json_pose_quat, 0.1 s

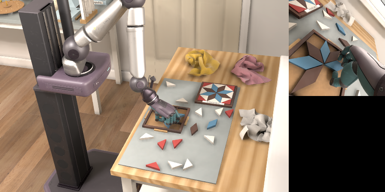R 477 -39 12, 0 2 -100, 100 0 0, 21, tips 16 21 107, 16 72 108, 6 43 74, -10 40 66, -21 39 59. Base. Camera 891 -1338 1123, -30 76 -57, 94 32 -7
{"arm": {"position": [0.477, -0.039, 0.012], "rotation": [0.006, -0.709, -0.705, -0.007], "gripper": 0.021, "thumb": [0.016, 0.021, 0.107], "index": [0.016, 0.072, 0.108], "middle": [0.006, 0.043, 0.074], "ring": [-0.010, 0.040, 0.066], "little": [-0.021, 0.039, 0.059]}, "base": [0.000, 0.000, 0.000]}

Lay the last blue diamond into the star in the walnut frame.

{"arm": {"position": [0.477, -0.039, 0.020], "rotation": [0.003, -0.709, -0.705, -0.005], "gripper": 0.022, "little": [-0.021, 0.039, 0.060]}}
